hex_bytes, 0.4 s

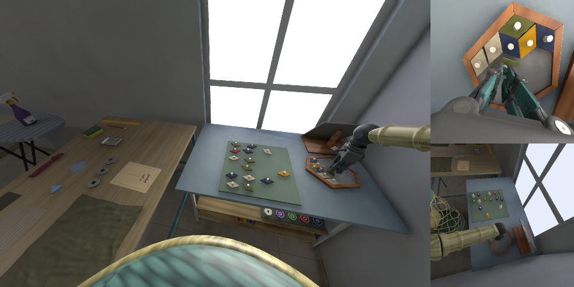R 637 608 481, -1 100 0, 44 0 90, 10. Camera 670, 0 67 75, 100 0 0

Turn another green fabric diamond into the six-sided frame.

80A80B7FE800800800FFF
